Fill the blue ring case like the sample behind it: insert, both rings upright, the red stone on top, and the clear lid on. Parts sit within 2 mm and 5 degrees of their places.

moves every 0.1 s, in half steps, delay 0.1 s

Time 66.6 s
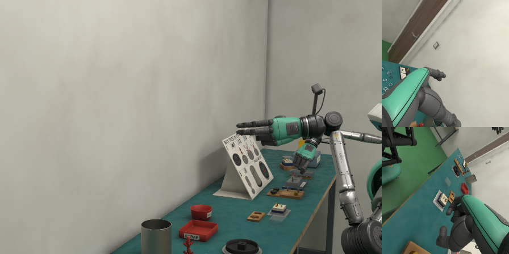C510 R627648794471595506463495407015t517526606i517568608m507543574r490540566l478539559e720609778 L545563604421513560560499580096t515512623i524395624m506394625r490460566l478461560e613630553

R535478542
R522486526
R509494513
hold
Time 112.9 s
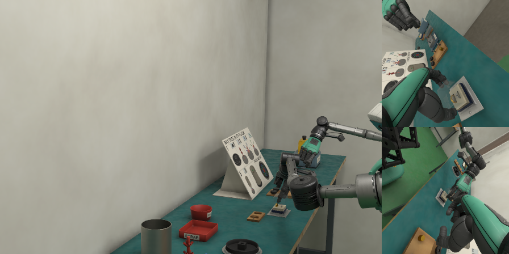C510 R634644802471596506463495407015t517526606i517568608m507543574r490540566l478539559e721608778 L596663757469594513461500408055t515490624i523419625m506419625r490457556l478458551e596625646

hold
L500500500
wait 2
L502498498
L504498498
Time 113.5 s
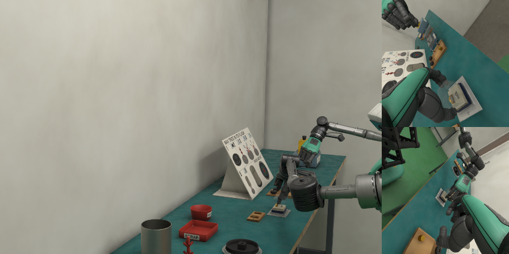C510 R634644802471596506463495407015t517526606i517568608m507543574r490540566l478539559e721608778 L597664757469594513461500408055t515490624i523419625m506419625r490457556l478458551e596626646

L506498496
hold
L504500498
hold
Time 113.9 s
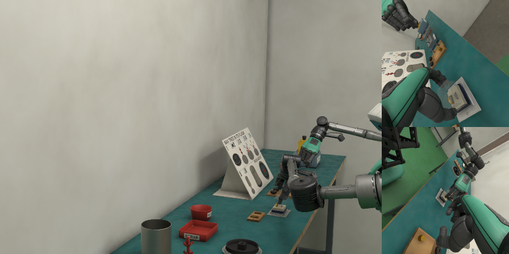C510 R634644802471596506463495407015t517526606i517568608m507543574r490540566l478539559e721608778 L597664757469594513462500408055t515490624i523419625m506419625r490457556l478458551e596626646

hold
L502498498
hold
hold
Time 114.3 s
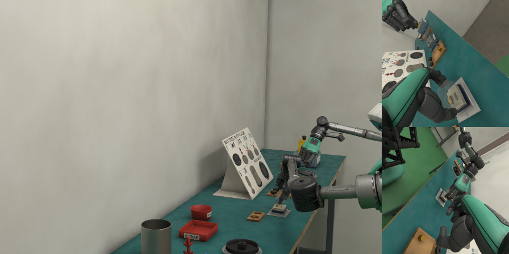C510 R634644802471596506463495407015t517526606i517568608m507543574r490540566l478539559e721608778 L598664757469594513461500408055t515490624i523419625m506419625r490457556l478458551e596626646

hold
L496500502
L492500503
L490500505
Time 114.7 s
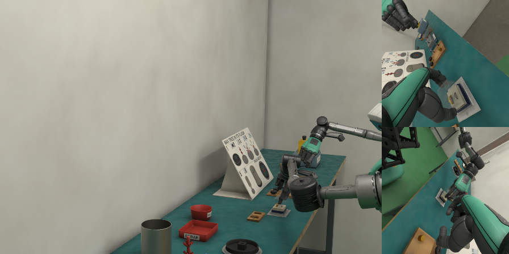C510 R634644802471596506463495407015t517526606i517568608m507543574r490540566l478539559e721608778 L597664757469594513462500408055t515490624i523419625m506419625r490457556l478458551e596626646

L488502505
hold
hold
hold
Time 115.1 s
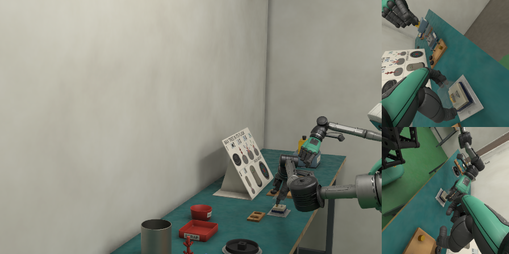C510 R634644802471596506463495407015t517526606i517568608m507543574r490540566l478539559e721608778 L595665758469594513461500408055t515490624i523419625m506419625r490457556l478458551e596626647

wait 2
L500504500
L500508500e498496500
L500508500
L498506500
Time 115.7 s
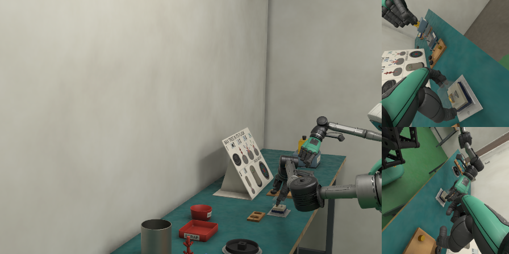C510 R634644802471596506463495407015t517526606i517568608m507543574r490540566l478539559e721608778 L595666758469594513461500408055t515490624i523419625m506419625r490457556l478458551e596626647

hold
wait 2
Li501506499m499507498
L502500498t500490500i501504500m499505499
L502510498t500497500i500501500m500502500
